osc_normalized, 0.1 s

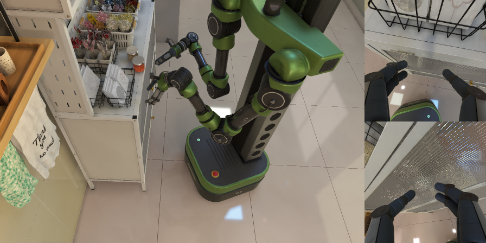R 332 -440 726, 86 -1 -50, -35 -72 -59, 39, tips 0 -29 145, 12 27 147, -12 27 147. L 473 -137 807, 60 -17 -78, -27 -96 0, 71, tips 0 44 145, 12 -44 147, -12 -44 147. Camera 696 745 1798, -26 -55 -80, -93 35 6

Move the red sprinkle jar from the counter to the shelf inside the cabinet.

[-0.024, -0.006, -0.146, 0.008, -0.022, -0.046, 0.38, 0.000, 0.000, 0.000, 0.000, 0.000, 0.000, 0.000, 0.000, 0.000, -0.039, -0.115, 0.074, -0.014, -0.026, -0.007, -0.12, 0.000, 0.000, 0.000, 0.000, 0.000, 0.000, 0.000, 0.000, 0.000]
